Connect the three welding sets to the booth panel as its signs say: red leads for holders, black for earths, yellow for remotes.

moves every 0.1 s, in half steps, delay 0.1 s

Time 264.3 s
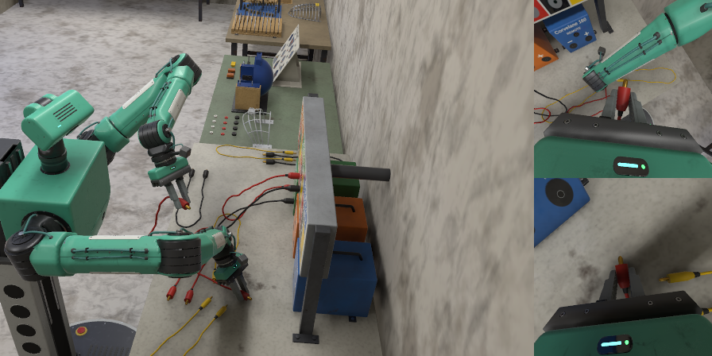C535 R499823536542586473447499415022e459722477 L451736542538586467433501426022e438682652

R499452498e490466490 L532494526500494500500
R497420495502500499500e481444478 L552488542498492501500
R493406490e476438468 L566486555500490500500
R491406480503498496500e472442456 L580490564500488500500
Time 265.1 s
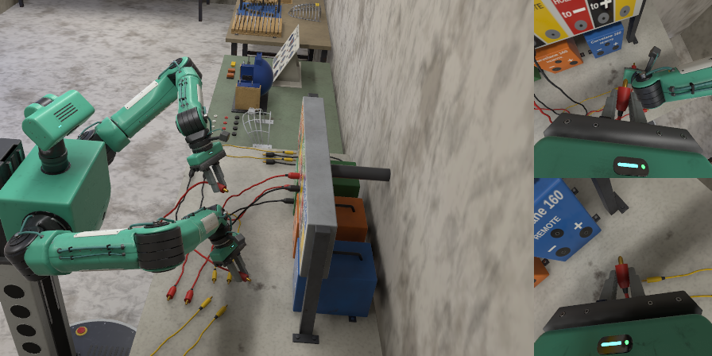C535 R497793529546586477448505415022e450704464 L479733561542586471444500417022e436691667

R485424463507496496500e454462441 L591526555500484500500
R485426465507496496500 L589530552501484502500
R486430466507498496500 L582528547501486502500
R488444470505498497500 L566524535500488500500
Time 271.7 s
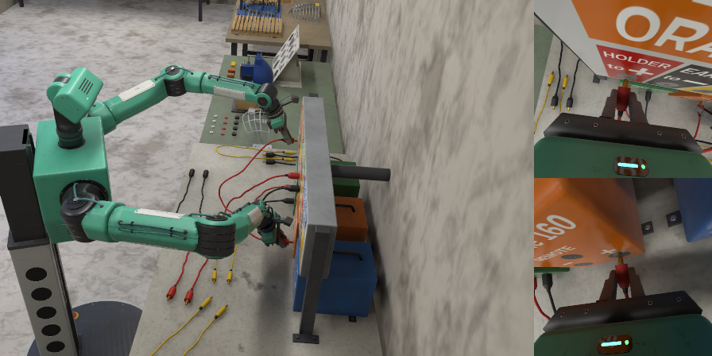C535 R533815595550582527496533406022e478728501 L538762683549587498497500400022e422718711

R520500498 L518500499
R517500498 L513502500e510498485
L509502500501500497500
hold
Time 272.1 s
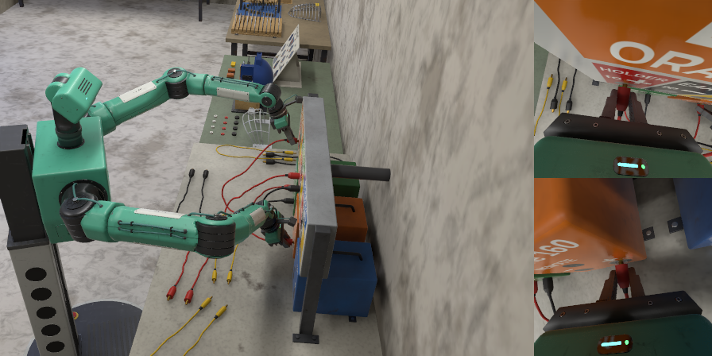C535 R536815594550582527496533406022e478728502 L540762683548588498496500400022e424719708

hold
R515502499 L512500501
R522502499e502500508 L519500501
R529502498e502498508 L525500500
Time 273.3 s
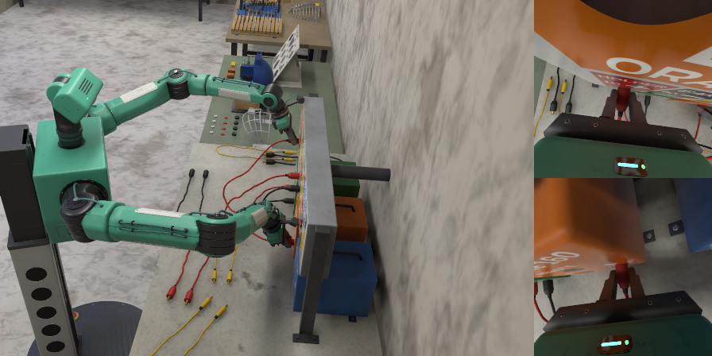C535 R537815594550582527496533406022e478727502 L542762683549587498496500400022e425719708

hold
L496500500
R496500500
R493500499
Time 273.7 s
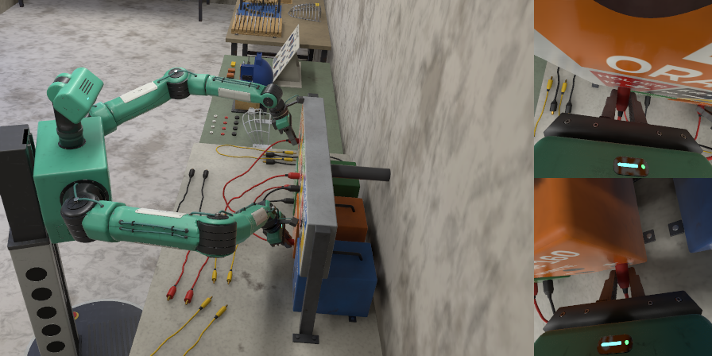C535 R537815594550582527496533406022e478727502 L542762683549587498496500400022e424719708

hold
hold
R493500499500500500521 L494500501500500500521
hold
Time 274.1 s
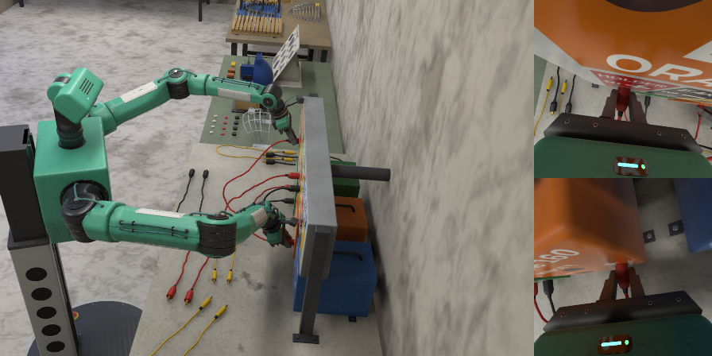C535 R537815594550582527496534406022e478727502 L542762683549587498496500400022e424719708

R494500501
hold
hold
hold
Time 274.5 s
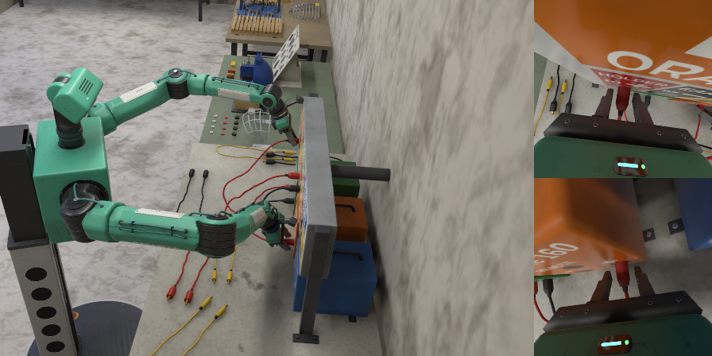C535 R536815595550582527496534406043e478727502 L541762683549587498496500400043e424719708

hold
hold
hold
hold
hold
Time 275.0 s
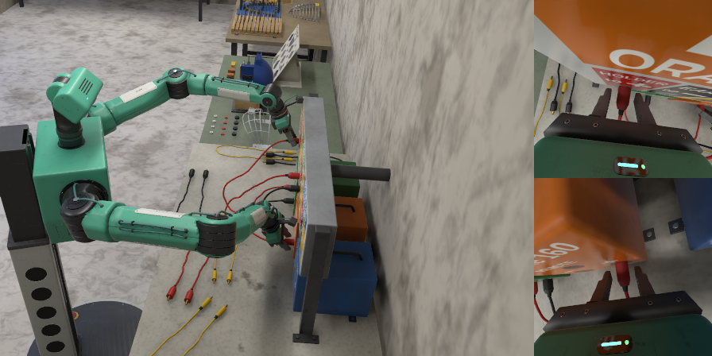C535 R536815595550582527496534406043e478728502 L541762683549587498496500400043e424719708

R499500498
R502500499
hold
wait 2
R485480492 L484478500
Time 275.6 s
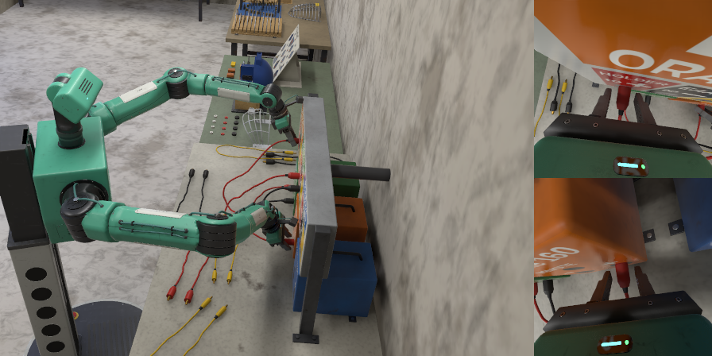C535 R537815594550582527496534406043e478728502 L541762683549587498496500400043e424719708

R469456485500498500500e487468475 L469454501
R453430480500496500500 L451438502500496500500
R443420483498492501460 L438440504500490500500e459458529
R436416487497484499460 L429452507500484500500e450458534
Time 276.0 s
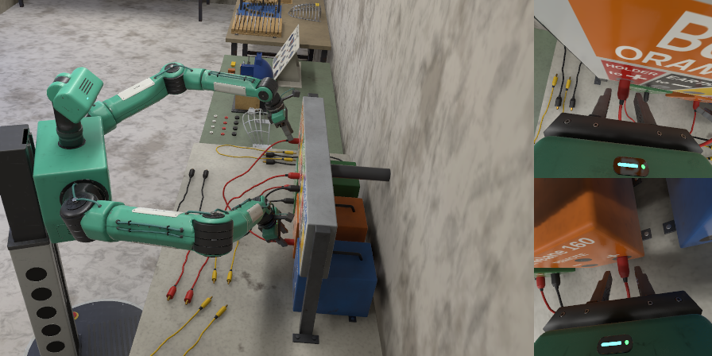C535 R530804592550582528498534406039e474720494 L534753683549587499498500400043e417712713

R432414491497478499472 L422468511500480500500e446466538
R428416498496476500500 L417484511498476501500e446474538
R428414505495474498500 L414494513498472501500e443474538
R425416513495470498500 L409504513500468500500e444478535
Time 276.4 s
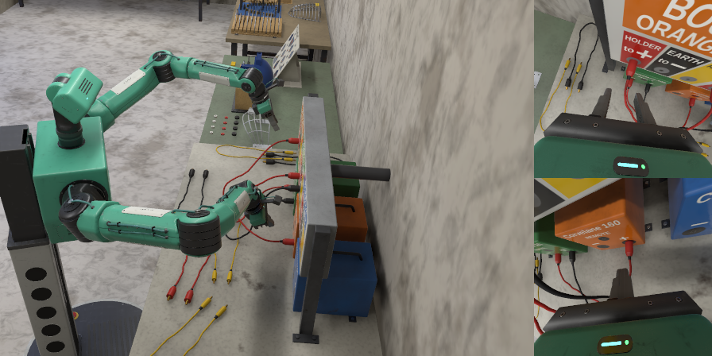C535 R518788590546582533511532406000e468712487 L520747685549587506511500401043e408706720

R425418518495468498500 L407510514500468500500e445482532
R428422530495468498500 L406516515500468500500e445488529
R431424544494466497540 L403520518501466502500e445492529
R440438566494464497540 L401524519501464502500e447496529
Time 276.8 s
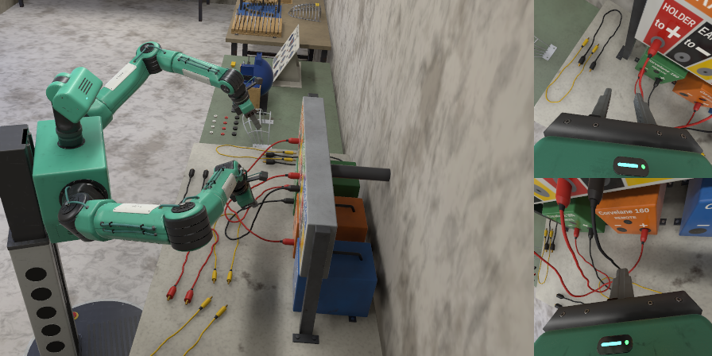C535 R503771594539583539532528409000e463704484 L501749689547587517534500406043e395702727

R451454586494464497540 L401528519498464501500e450498525
R465474599494464497520 L406534519498464501500e452502524
R474488607494464497500 L408536520500464500500e457504521
R481500608495466496500 L414540517501464502500
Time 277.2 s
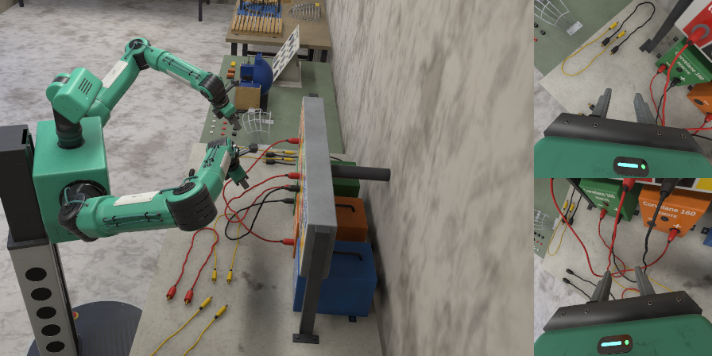C535 R492760611530584544555522420043e465697496 L480754693541587528558499418043e384702733

R484508609495468496500 L416542518501464502500
R485514608497470495500e526510602 L423546517498466501500
R486518610496470493500e522514604 L427552517500466500500
R485522608496470493500e519522603 L432556516501468502500
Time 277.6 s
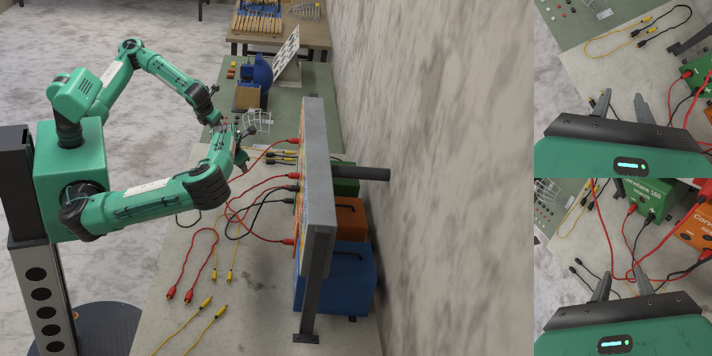C535 R489762638521586547576517437043e473698523 L461764698531587538579499438043e375706738

R484526604497470495500e516530601 L437560514501468502500
R481530604497470495500e510534599 L442566511500466500500
R478532603498470492500e506538599 L447572511500466500500
R476538599498470492500e500540598 L451578510500464500500
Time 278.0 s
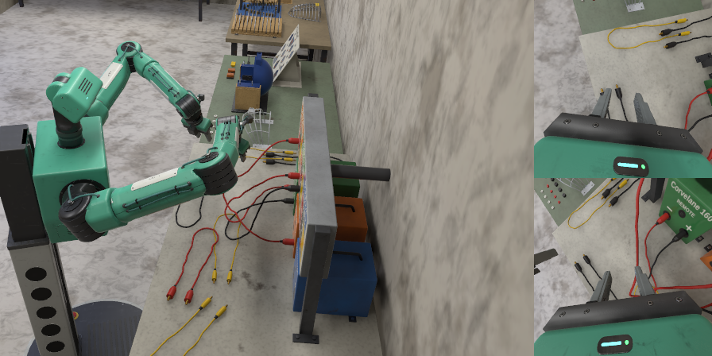C535 R485767660513586548588512455043e475705544 L448778701520587545591500459043e374711741

R472542595499472494500 L456580508500464500500
R469544590499472494500 L461580507500466500500
R468542579499476494500 L469576505500470500500e522528502
R470538562500480496500 L474566503500474500500
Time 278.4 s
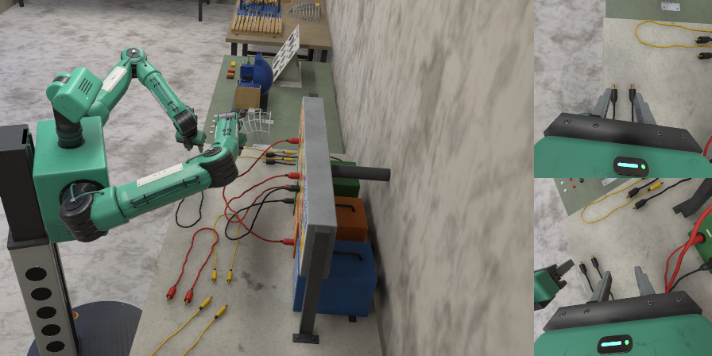C535 R480776681507587549596507475043e474715564 L440795703508587549599500484043e377717742

R476528545501484497500 L482548501500480500500e514530504
R487516523 L488528499
hold
hold
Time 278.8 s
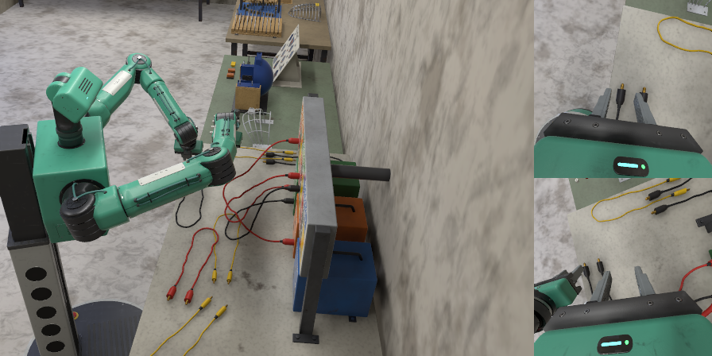C535 R476781689503587549598506484043e473719570 L437804704502587549600500495043e379722742

hold
hold
hold
R500500496
hold
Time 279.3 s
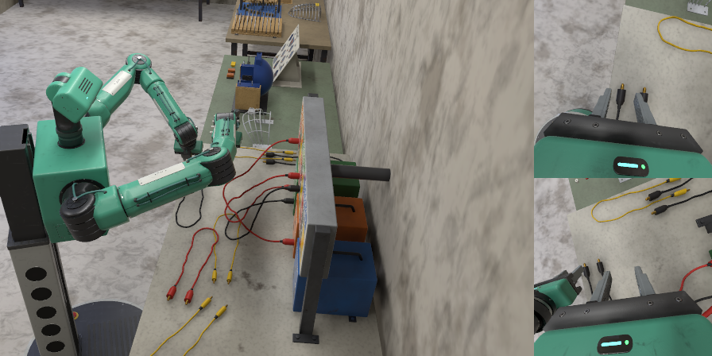C535 R476781689503587549598506483043e473719570 L437803704502587549600500495043e379722742

hold
hold
L499522498
L499546498500498500500e513536502
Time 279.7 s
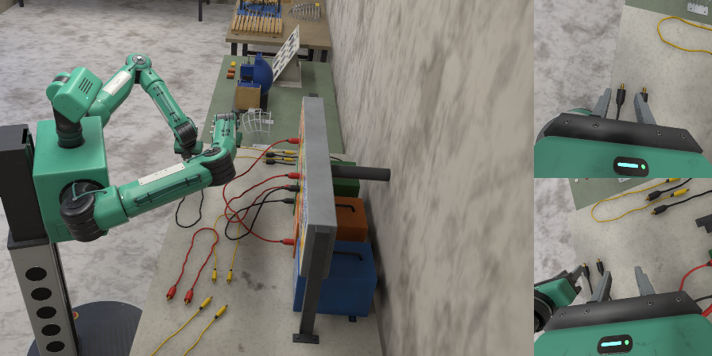C535 R476781689503587549598506483043e473719569 L437803704502587549600500495043e379722742

R499502498 L500562500e514552504
L501566502e514552501
L500558500e512548501
L499546498e505546502
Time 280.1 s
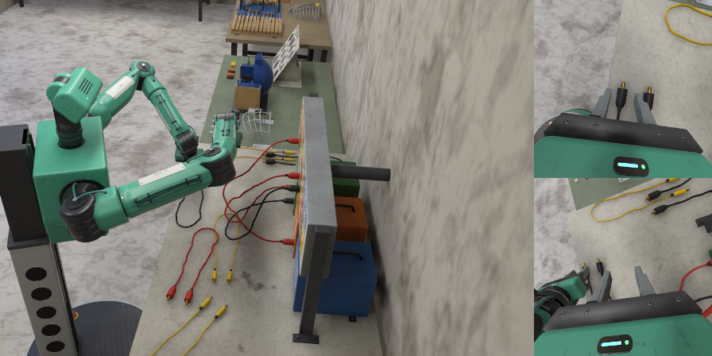C535 R476781689503587549598506483043e473719569 L437817704502587549600500496043e382733743

Re498496501 L497532499501500497500
L497524499
hold
L499508498500500500460
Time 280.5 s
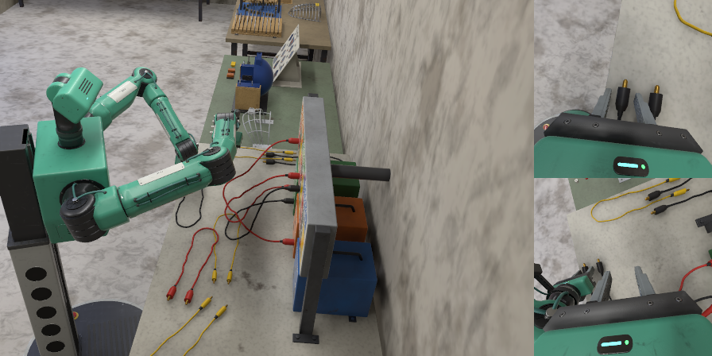C535 R476781689504587549598505483043e473719570 L437822705502587550600499496043e382737743

L499508498500500500460
L499508498500500500460
L502508499499500498478
hold
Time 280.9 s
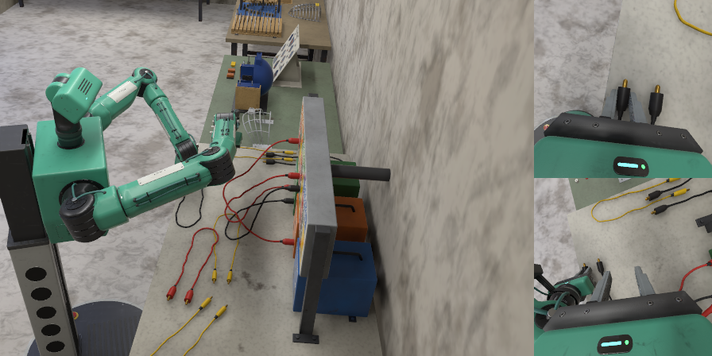C535 R476781689503587549598506483043e473719570 L437822704502587550600500496022e383737743

hold
R496504502500498500500 L500484500
R491508505 L499456498
R484512509499498498500 L495426496498502501500
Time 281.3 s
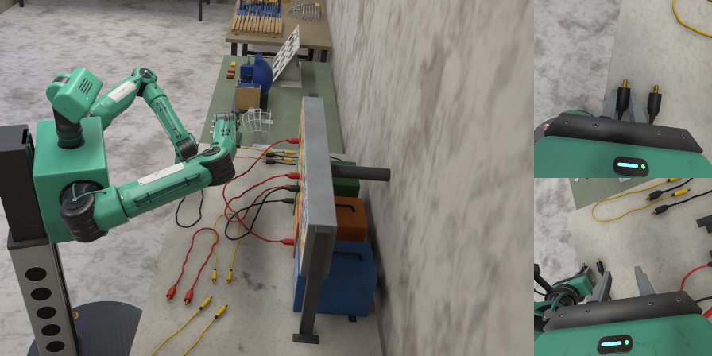C535 R475782690503587549599506484043e473719570 L437818705503587549600499496022e381735744

R478516510499496498500 L490408490e479458502
R472524515501496497500 L480404479499506503500e477456503
R468532522501494497500 L470410466498510505500e482460501
R461538525499494498500 L459420449498514508500e492464498
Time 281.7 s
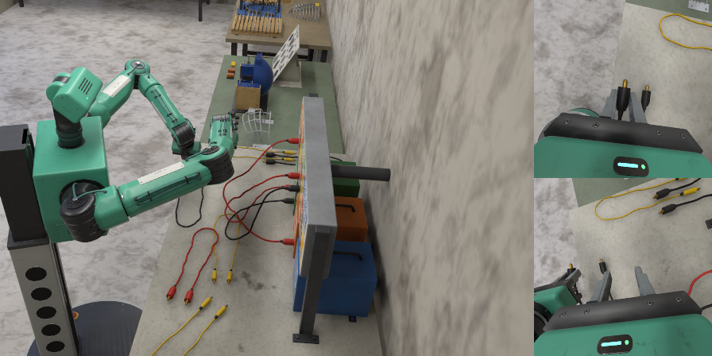C535 R471786693503587549599504487043e472720573 L434801702503587548600500493022e377729744

R455542526499494498500 L453430439497516511500e503464494
R451546527501492497500 L454434432496516514500e517462486
R449546528501492497500 L458434427494514514500e529452478
R451546527500494496500 L464438429495510516500e535430468
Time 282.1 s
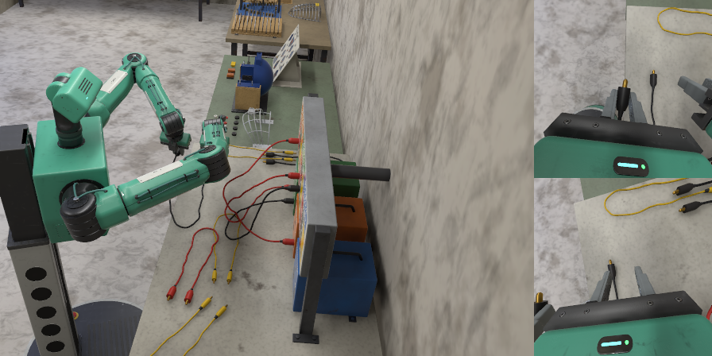C535 R460796700501587549600503493043e468726583 L424784687501589545598509480022e378718742

R453544523500494496500 L467440434497508515500e531414461
R464536517 L473452446498506513500e522422461
R473526512502496499500 L480464459498504508500e514446472
R482516505 L489480476498502505500e509474484
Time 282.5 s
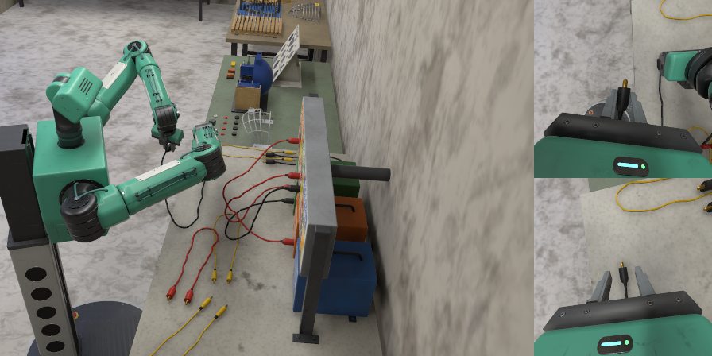C535 R452804704501587549600501496043e464729589 L418773677496590544595517475022e383703734

R494506501
R499500498
hold
hold
hold
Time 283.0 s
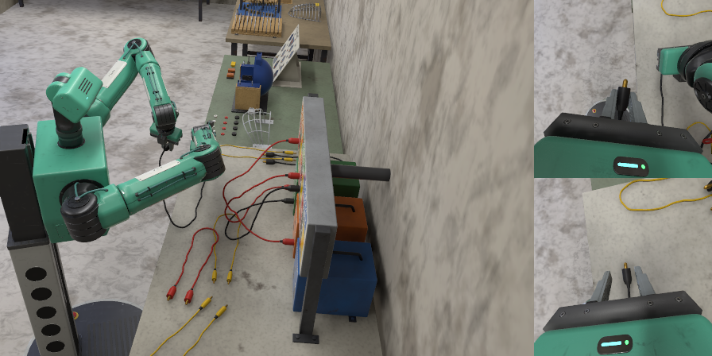C535 R452805705501587549600500497043e464729589 L418773676495590544595518475022e383702734

L498502496
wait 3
R501522497
R503546496500502500500
R503562496
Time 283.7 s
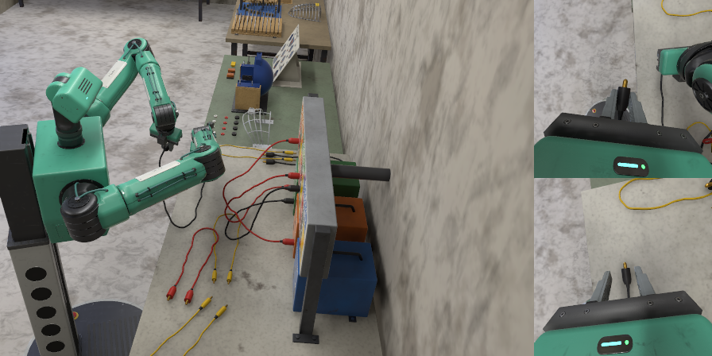C535 R452809704501587549600501496043e464732590 L418773676495590544595518475022e383702734

R503564496499502498500e495532512
R500558496e494526510
R500546496500502500500
R501532497
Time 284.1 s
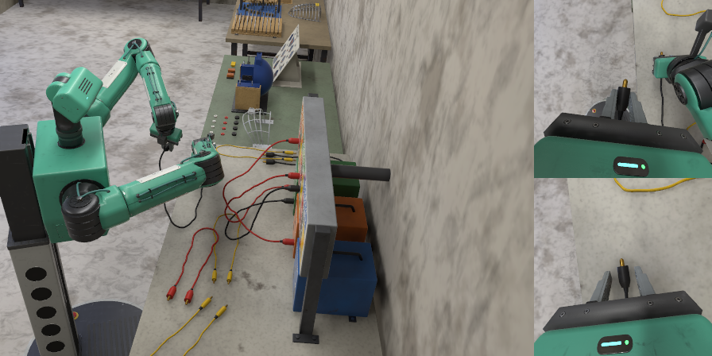C535 R452821704502587549600500495043e463739591 L417773676495590544595518475022e383702734

R501520497e502522499
R498512496e502516499
R500506496500500500460e502510499
R498506496500500500460
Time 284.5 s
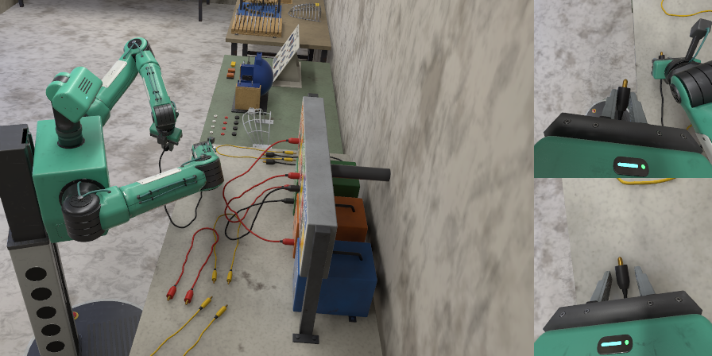C535 R453823704502587549600500495036e463741591 L417773675495590544595518475022e384702734

R498506496500500500464
hold
hold
hold
R497480499 L501492497500504500500
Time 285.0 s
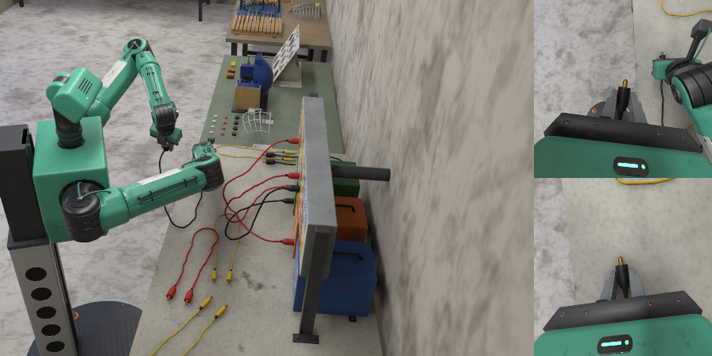C535 R453823704503587550600500495022e464741591 L418773675495590544595518475022e383702734

R496450497 L505482497501508497500
R501416493500502500500 L509476495503512496500
R504398486499506503500e509438479 L512474493503514496500
R510392481500508504500e510430472 L517476493501514497500
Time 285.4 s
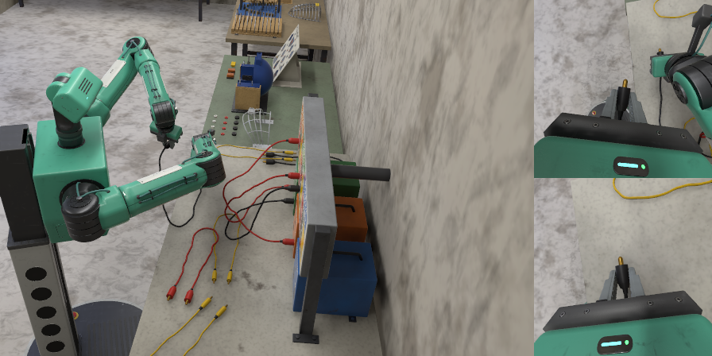C535 R453811703503587549600500494022e465736589 L419769675499589545594516469022e383701733

R511392474500510504500 L520480496501516497500
R514394467501512506500 L525486496501516497500
R519394463502514508500e514442454 L527488495501516497500
R522396456504516507500e513438448 L528490494500516496500
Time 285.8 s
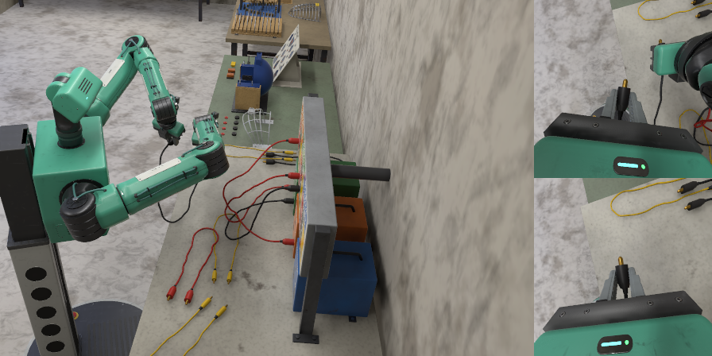C535 R457785697503587549599505484022e468718579 L425765675507589545589515457022e383699733

R520400453503518505500e511442444 L530492493502516495500
R522404445502518508500e511446440 L533494494502516495500
R525410441502520508500 L536494494501516497500
R531416431504522507500 L538496495499516498500
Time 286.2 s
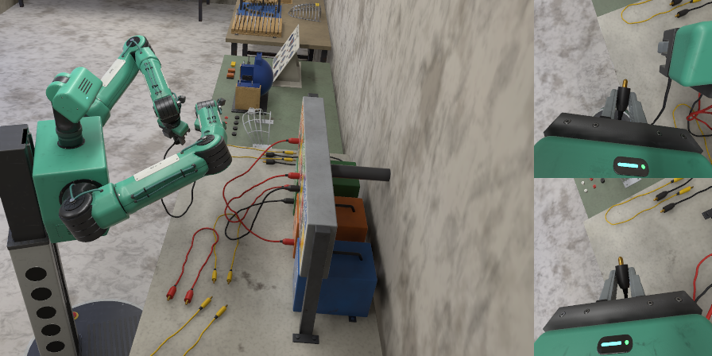C535 R462765686506586550595511470022e470706566 L432763674515589544584512447022e384699732

R532426424504522507500 L540496494501518497500
R538440414505522509500e511466410 L545496494500518496500
R540456406505524509500e509472402 L548498492500518496500
R541470399505524509500e509480395 L551498493500520496500
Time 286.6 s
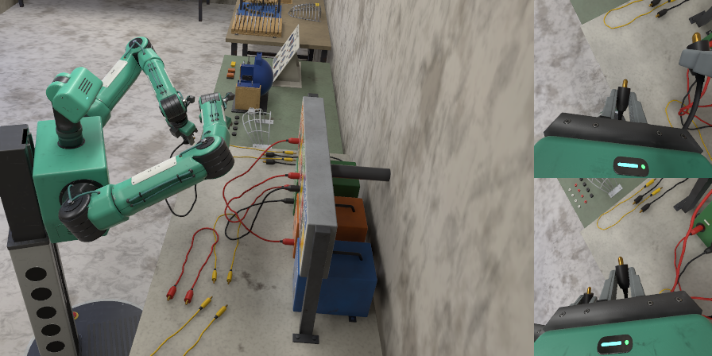C535 R470751668510585552588517455022e472698547 L442762673522588541576511436022e387701731

R540484397505524509500e507490396 L553498492501520497500
R541496394507526508500e503496392 L556496495499518498500
R538506393506526506500e498504392 L556498495498518496500
R535512392506526506500e495508394 L556498495500518496500
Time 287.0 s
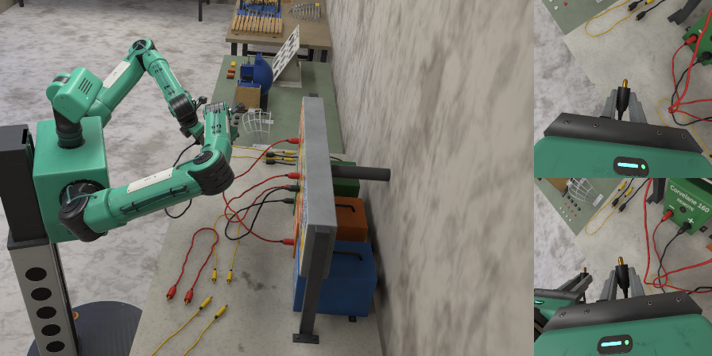C535 R479750646516583554577524441022e472697524 L454762672529588537567509426022e390702730

R534516395506524506500e491514396 L555498493500520496500
R536520394507524505500e487518396 L556496495499520498500
R536524394507526505500e483524398 L558496494499518498500
R535528397508526507500e481532401 L558498494498518496500
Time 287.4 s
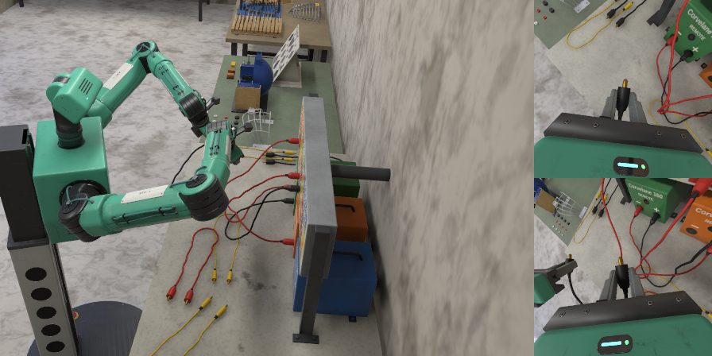C535 R486754624522581555563531429022e469701501 L467761670535588532556508418022e394703728

R537534400508526507500e476536406 L560500493498520496500
R541544403508526507500e475540411 L562498496498520496500
R543550411507526505500e476544418 L563500495498520496500
R548564424510526506500e483548439 L567500493498522496500
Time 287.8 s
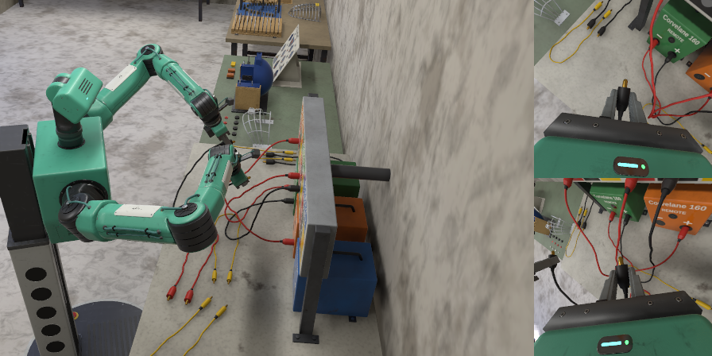C535 R494761606528578555549537422022e465707486 L478761669540588526545506411022e397705727

R552576445510526506500e492548459 L567500493498524496500
R556588470511524508500e506546486 L567500493498522496500
R558592489511524508500 L565502494498522496500
R557594508512524505500 L565502494499522498500
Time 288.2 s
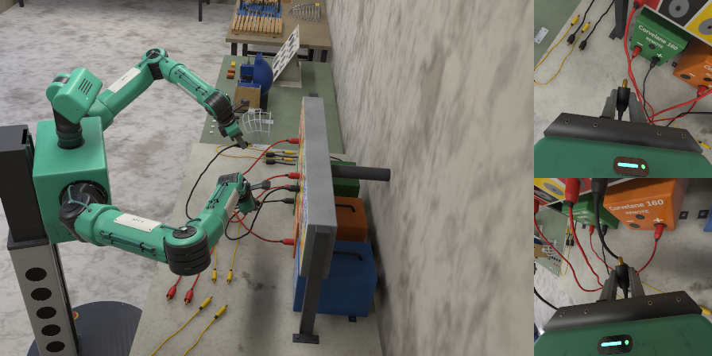C535 R507780596535575555530547417022e465719477 L495761668546587517528503404022e404708724

R553596519512522505500 L563500495498522496500e525510484
R551592532511522503500 L561500492498522496500
R548588542509522504500 L561500495498522496500
R540584558508524502500e542560573 L562502494496520497500
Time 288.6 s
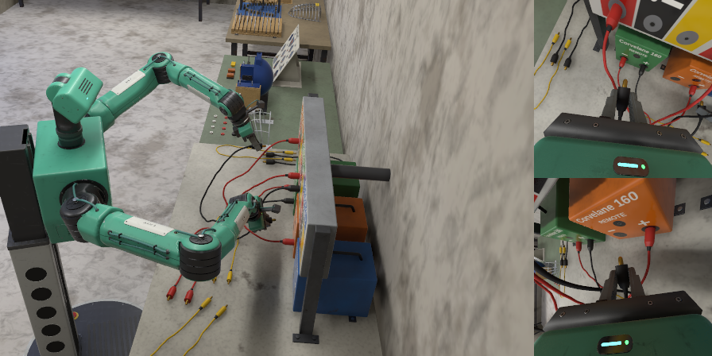C535 R518800602542573555514554417022e472732486 L509761666550586508512502401022e409711721

R533578566505524502500 L565504494496520497500
R523566572503522501500 L564500493499520498500
R514552568501520502500 L558500494499516498500e533512473
R509536550500516500500 L547500495499510498500e530508475
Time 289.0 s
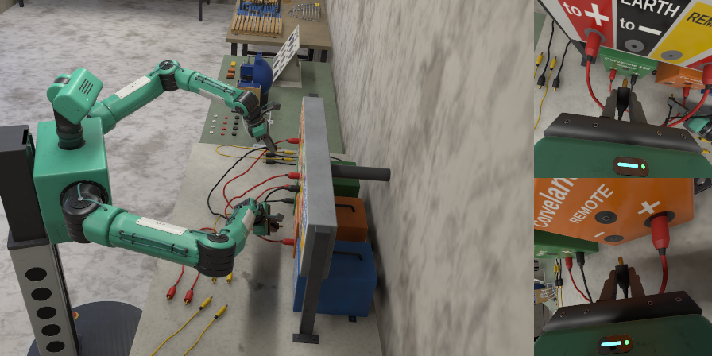C535 R524815615549572549500556417022e479743502 L523761665551586499499500400022e416716716

R509520529499510498500 L539500497499506498500e524510478
R511508512 L529500498e519508481
R511500503 L517500498
R506498499 L506500499
